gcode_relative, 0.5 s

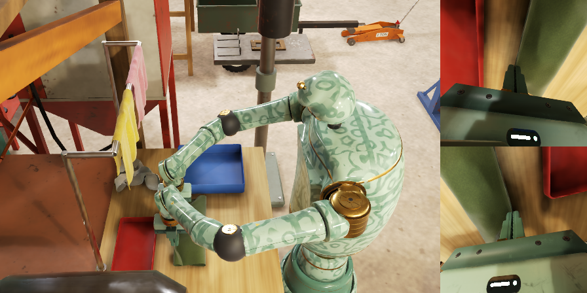R 550 -31 37, -1 0 -100, 100 0 -1, 2. L 548 101 38, -1 0 -100, -100 0 1, 2. Base. Camera 403 972 1235, -1 -75 -66, -100 1 0

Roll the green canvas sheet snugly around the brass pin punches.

T1 G91 G1 X4.3 Y-0.7 Z-6.4 A0.0 B0.0 C0.0 S0.0
T2 G91 G1 X4.7 Y-0.5 Z-6.4 A0.0 B0.0 C0.0 S0.9
